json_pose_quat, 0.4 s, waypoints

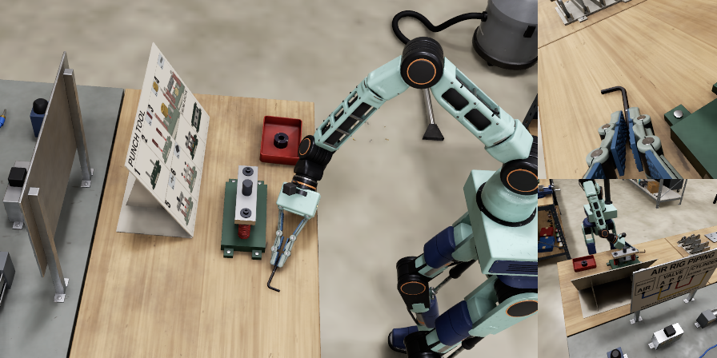R 592 124 921, 28 78 -56, 94 -34 0, 6. Base. Camera 739 1086 2410, -6 -63 -77, -100 0 8
{"arm": {"position": [0.592, 0.124, 0.921], "rotation": [0.267, -0.725, -0.506, -0.383], "gripper": 0.006}, "base": [0.000, 0.000, 0.000]}

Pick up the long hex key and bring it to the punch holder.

{"arm": {"position": [0.605, 0.090, 1.031], "rotation": [0.069, -0.765, -0.529, -0.360], "gripper": 0.001}}
